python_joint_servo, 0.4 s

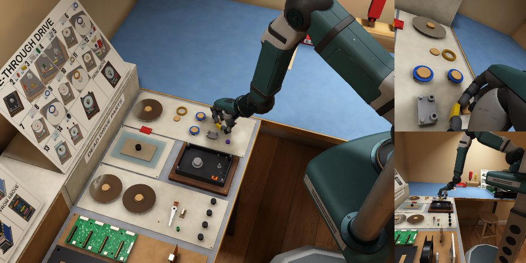R joints -27 60 113 -32 18, 511 254 7, -4 19 -98, 98 22 0, 11, tips 17 27 107, 18 63 108, 7 44 74. Torso joints 740. Base. Camera -340 606 1145, 59 -19 -79, -31 -95 0
arm.servo_j([-0.465, 1.052, 1.969, -0.553, 0.313])
arm.gripper.move(0.011)
arm.move_thumb(0.017, 0.027, 0.107)
arm.move_index(0.018, 0.063, 0.108)
arm.move_middle(0.007, 0.044, 0.074)
torso.move(0.740)
base.move(0.000, 0.000, 0.000)

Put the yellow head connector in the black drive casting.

arm.servo_j([-0.456, 1.079, 1.999, -0.670, 0.553])
arm.gripper.move(0.000)
arm.move_thumb(0.018, 0.032, 0.105)
arm.move_index(0.019, 0.058, 0.106)
arm.move_middle(0.007, 0.044, 0.071)
